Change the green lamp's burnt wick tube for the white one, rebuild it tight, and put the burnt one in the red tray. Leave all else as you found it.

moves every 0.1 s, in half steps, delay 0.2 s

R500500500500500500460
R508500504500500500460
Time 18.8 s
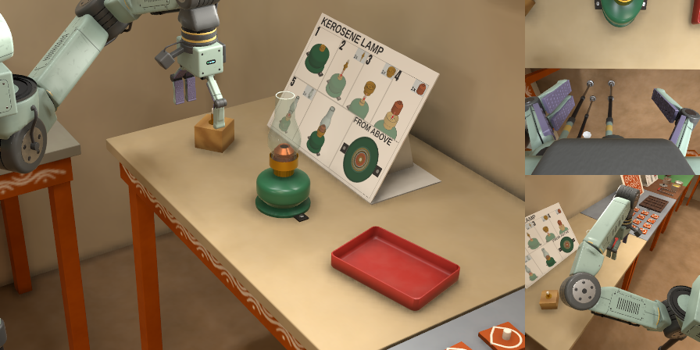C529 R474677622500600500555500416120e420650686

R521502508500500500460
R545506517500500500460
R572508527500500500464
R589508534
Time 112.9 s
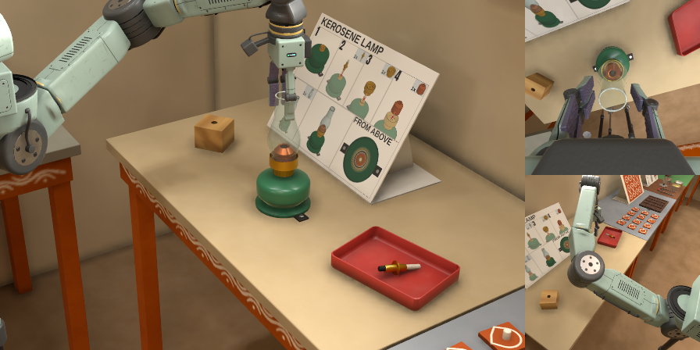C529 R514680641500600500525500403060e436649676

hold
R487498498500500500540
R470494493500500500540
R445488486500500500540e462484519
R424482481500500500540
R415482479501500502540
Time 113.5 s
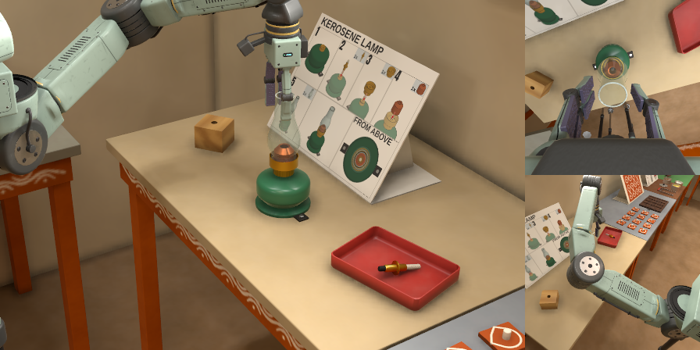C529 R511679640500600500525500403064e434649677

R420484480499500503540
R442488483
R461492490
R482496495
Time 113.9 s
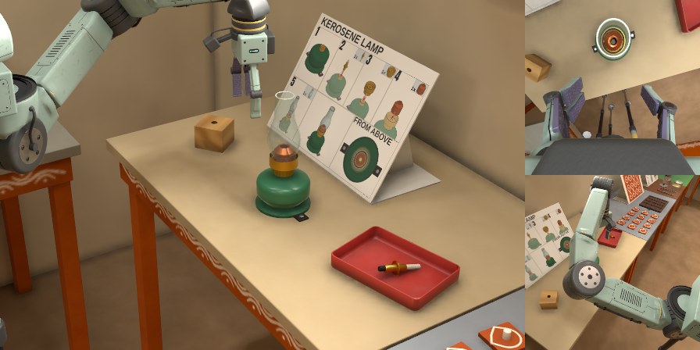C529 R497676637501600501525501403093e423645682

hold
hold
hold
hold
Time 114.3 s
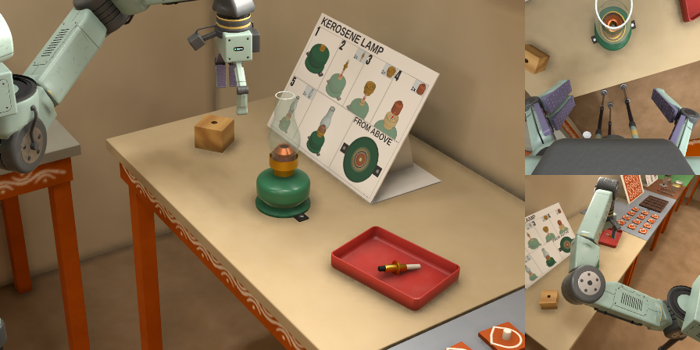C529 R490675635500600500525500403120e420645684

hold
hold
hold
hold
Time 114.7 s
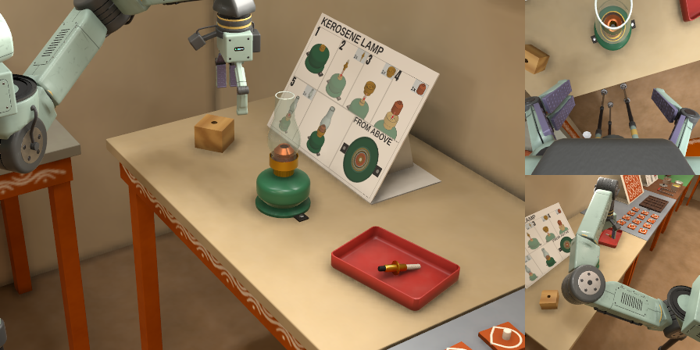C529 R490675635500600500525500403120e420645684

hold
hold
hold
hold
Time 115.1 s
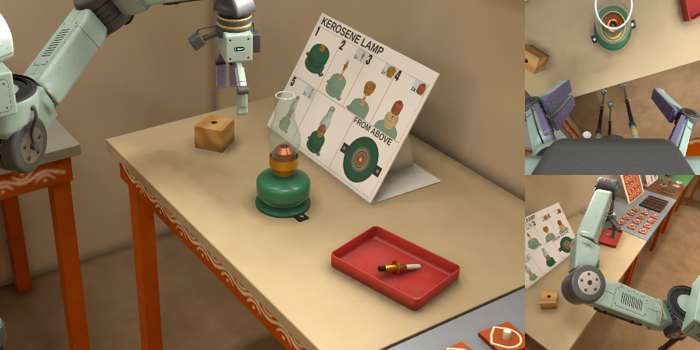C529 R490675635500600500525500403120e420645684

done
